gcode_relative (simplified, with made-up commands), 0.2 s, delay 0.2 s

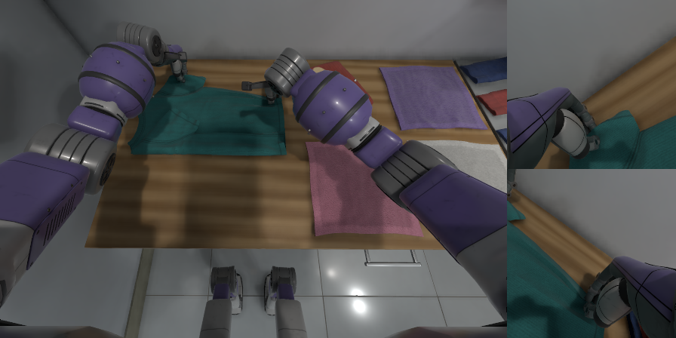R 604 -52 775, 3 0 -100, 100 -1 3, 3, tips 16 42 121, 21 58 124, 4 61 124, -13 59 122. L 696 229 775, 3 0 -100, -100 1 -3, 4, tips 16 -40 122, 20 -58 124, 4 -60 125, -12 -57 122. Base. Head 0 66. Camera 154 0 1262, 41 0 -91, 0 -100 0

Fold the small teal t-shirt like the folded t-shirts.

T1 G91 G1 X-1.5 Y-0.8 Z0.1 A0.0 B0.0 C0.0 S0.0
T1 M100 (thumb) 0.2 2.4 -1.3
T1 M100 (index) 0.0 -0.8 -1.1
T1 M100 (middle) 0.0 -1.2 -1.1
T1 M100 (ring) 0.0 -1.4 0.0
T2 G91 G1 X-2.3 Y-0.1 Z-0.5 A0.0 B0.0 C0.0 S0.0
T2 M100 (thumb) 0.2 -5.9 -3.8
T2 M100 (index) -0.7 4.3 -2.3
T2 M100 (middle) 0.0 2.4 -0.3
